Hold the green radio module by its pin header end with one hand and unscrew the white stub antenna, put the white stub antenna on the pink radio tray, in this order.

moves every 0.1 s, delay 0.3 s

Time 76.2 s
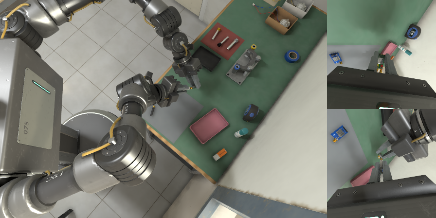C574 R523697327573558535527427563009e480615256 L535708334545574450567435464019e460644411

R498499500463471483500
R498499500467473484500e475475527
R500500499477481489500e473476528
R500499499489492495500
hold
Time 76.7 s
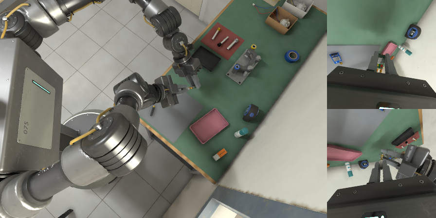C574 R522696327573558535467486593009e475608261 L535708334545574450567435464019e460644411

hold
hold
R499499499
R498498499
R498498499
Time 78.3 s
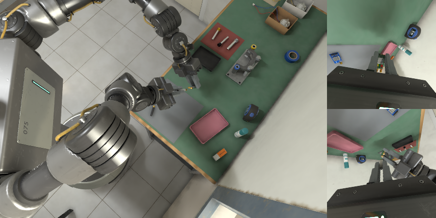C574 R518692324573559535460495592009e472601261 L535708334545574450567435464019e460644411

R505504493515511508500
R506504493515511509500
R505505493515511509500
R505505493514511509500
R505504493514511508500
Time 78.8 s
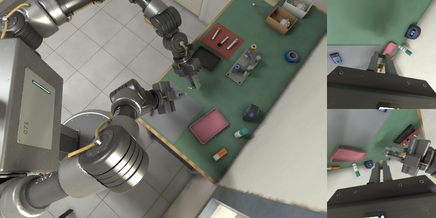C574 R520694320571560536480469593009e477605253 L535708334545574450567435464019e460644411

R505504494514511508500
R506504493514511508500
R506504493514511508500
R505504493514511508500
R505504493515512509500
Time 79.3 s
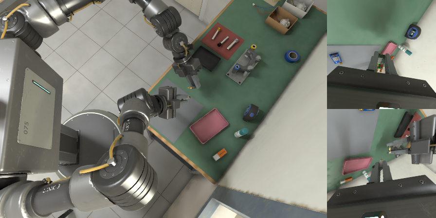C574 R522696317569562537504445584009e482610244 L535708334545574450567435464019e460644411

R505504493515512509500
R506504493514511508500
R505504494514511508500
R505504494514511508500
R505504493514511509500
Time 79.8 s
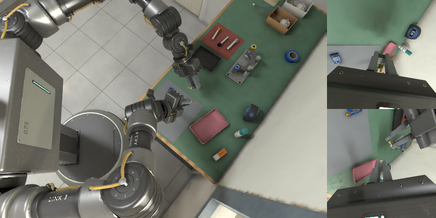C574 R525698313568563539529429564009e485616235 L535708334545574450567435464019e460644411

R505504493515511509500
R506504493515511508500
R505504493514511508500
R505503493514511508500e502510486
R505503494514511508500
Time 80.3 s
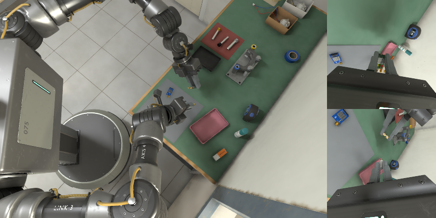C574 R528700310566563541550422539009e488623227 L535708334545574450567435464019e460644411

R505504494514511508500
R506505493515512509500
R506504493515512509500
R506504493514511508500
R505503494514511508500
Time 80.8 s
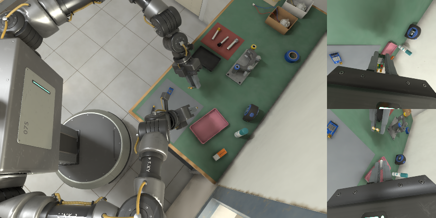C574 R530702307565562544565425509009e489629220 L535708334545574450567435464019e460644411

R505503493514511508500
R506503493515511508500
R506504493515511508500
R506504493514511508500
R506504493514511509500
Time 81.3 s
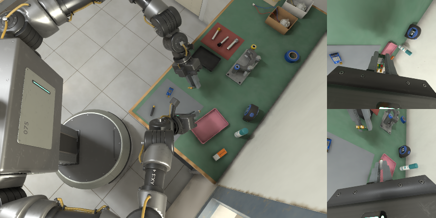C574 R533704304565560546574437478009e489636212 L535708334545574450567435464019e460644411

R507505493514511509500
R508507493515511508500
R510509492515512508500
R512511491514512508500
R514514491514511508500
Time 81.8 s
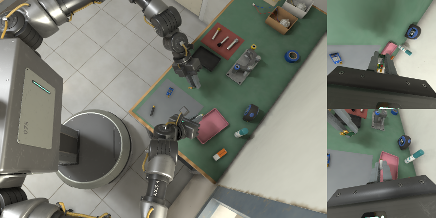C574 R536706300565558548575457450009e488644205 L535708334545574450567435464019e460644411

R514516491514511508500
R515516491514511508500
R514514492513510507500e497515496
R511512494510508506500e497513495
R508508495507506504500e498509498
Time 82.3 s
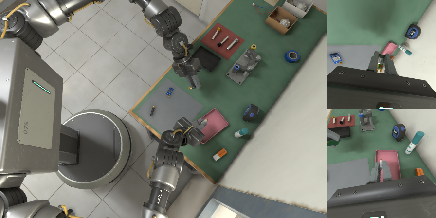C574 R542713296567556549567482428009e487654200 L535708334545574450567435464019e460644411

R504505497504503502500
R501502499502501501500
R500500500
R500499500
hold
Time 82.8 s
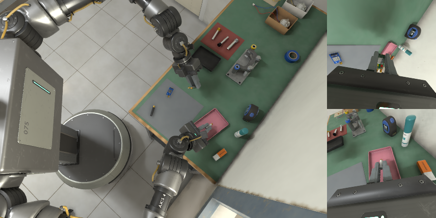C574 R548718293568554549558501419009e485660199 L535708334545574450567435464019e460644411

hold
R501500501500502500500
R502500502500504500500
R503500503500505500500
R504499504500506500500
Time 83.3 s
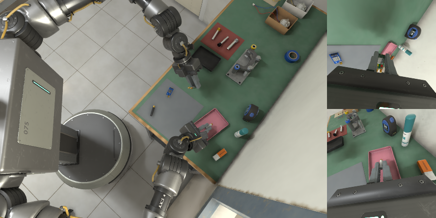C574 R548718293568555549558501419009e485660198 L535708334545574450567435464019e460644411

R505499504500507500500
R505500504500508500500
R505502505500508499500
R504504504500508500500
R503508503500506500500
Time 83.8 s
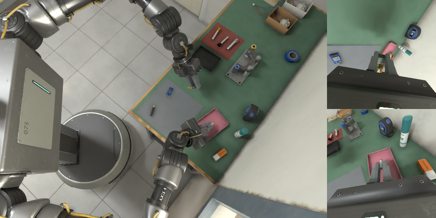C574 R550718295572555542550501413009e486661203 L535708334545574450567435464019e460644411

R502511502
R501512501
R500509500500501500511
R500505500
hold
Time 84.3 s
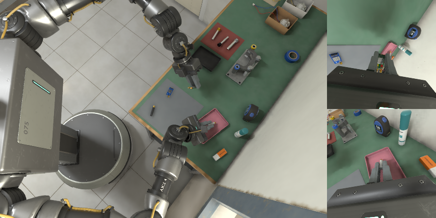C574 R551722296576555535541501409009e487664209 L535708334545574450567435464019e460644411

hold
hold
hold
hold
R498491498500500500508 L497502497504502499500
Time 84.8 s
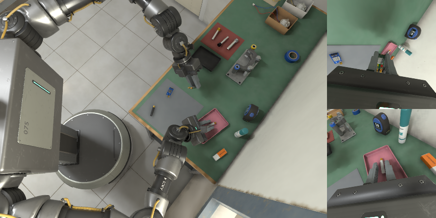C574 R552723297576555535541501409020e487666210 L535708334545574450567435464019e460644411

R495481497500500500516 L494503494508504498500
R491470493499500501500 L491504490512506496500
R487467487499500503513 L490505489515507496500
R484467479498500505500 L489506488516508495500
R481470472496500508508e500471481 L489505488516508495500
R480472468495500509500e499468482 L489506488517508495500
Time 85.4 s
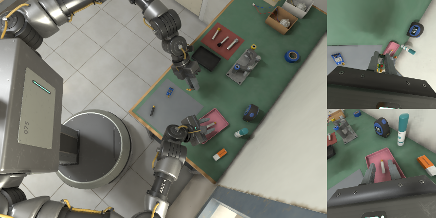C574 R550717295576555535541501409036e487663207 L533709332545577455563437455019e462642409

R479473467496500509508e497466480 L489505488517508496500
R481477470496500509500e496473483 L489506488517508496500
R484481475496500508500e497477487 L489504488517508495500
R490489485e499485493 L489505488517508495500
R496496494 L490505488516508495500
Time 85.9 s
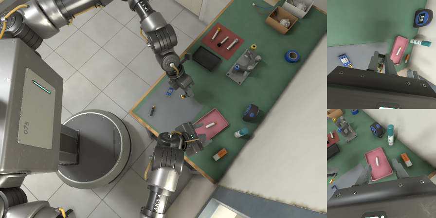C574 R541702282569565532541501409060e486649197 L528712326546584471551449431019e468636398

L490505488516508496500
L490504488517508496500
L489505488517508495500
L489507488516508495500
L491512490515508496500e506497460
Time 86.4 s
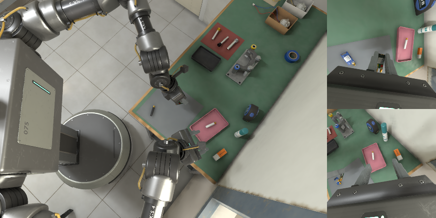C574 R536697275565570530541501409060e485643194 L523715320550586488536467413019e473631383

L494518492514507496500e506505461
R500500500 L497522496510504497500e505513471
L498522498505502498500e503515486
L499517501502501500500
L500509500
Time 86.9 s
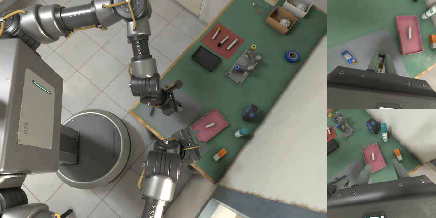C574 R536697275564571530541501409060e485643194 L518720315556583504522490403019e477629363

hold
L499501500
hold
hold
hold
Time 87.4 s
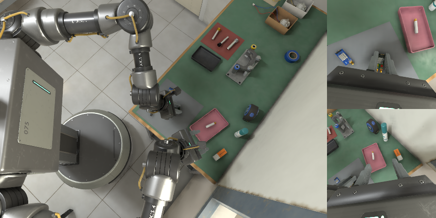C574 R536697275564571530541501409060e485643194 L518727314557582507520495402019e478634359

L500500500500500500513
hold
hold
hold
L499493499500500500507
L497481499
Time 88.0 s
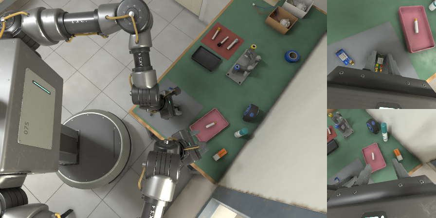C574 R536697275564571530541501409060e485643194 L518727315557582507520495402032e478634359

L491468502501501498507
L483459508502501496500e493461501
L475457515503502494507e488448495
L469458521504503492500e483440487
L467464523505504491507e480444480
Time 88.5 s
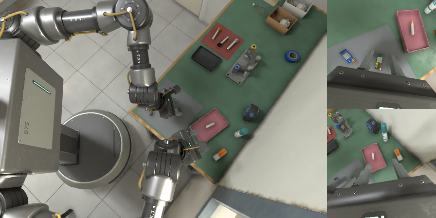C574 R536697275564571530541501409060e485643194 L516720314557582507519495402046e477629360

L469468523505504491500e478449474
L477477518503502494500e482465478
L488488509
L497497503
L501501501501500500500
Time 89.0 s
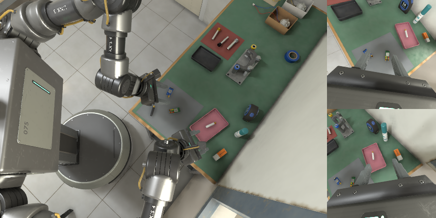C574 R536697275564571530541501409060e485643194 L502701324568572508513499401060e469604353

hold
hold
L499499499
hold
hold
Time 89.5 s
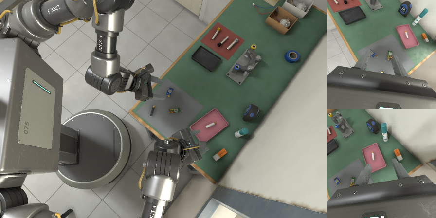C574 R536697275564571530541501409060e485643194 L499698326570571509512500401060e467599350

hold
hold
hold
hold
hold
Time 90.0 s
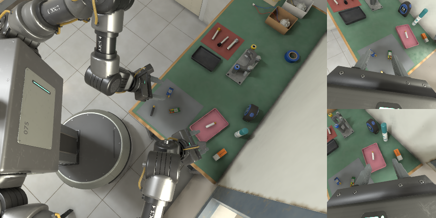C574 R536697275564571530541501409060e485643194 L499698326570571509512500401060e467599350

hold
hold
hold
hold
hold
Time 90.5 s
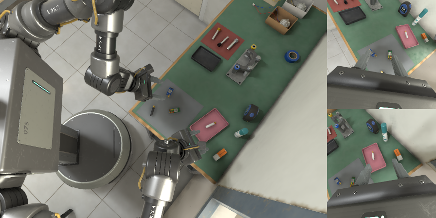C574 R536697275564571530541501409060e485643194 L499698326570571509512500401060e467599350

done
